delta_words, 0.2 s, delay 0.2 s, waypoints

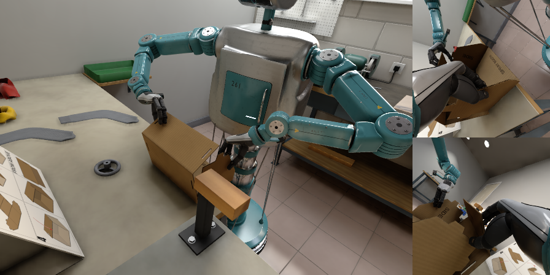R -125 406 745, 34 70 -63, 36 -71 -60, 44, tips 15 17 124, 21 76 126, 4 76 125. L 120 488 638, -26 93 -27, 74 2 -67, 0, tips 14 -39 124, 21 -50 125, 4 -52 124. Base. Camera 588, 5 52 85, 100 -9 0

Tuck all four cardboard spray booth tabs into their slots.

R right 2 tipaway 0 close 1t500500500i501500499m500499500 L left 2 down 10 away 2 tipnear 2 tipright 3 open 1t504473487i497519490m501506497 B500500500
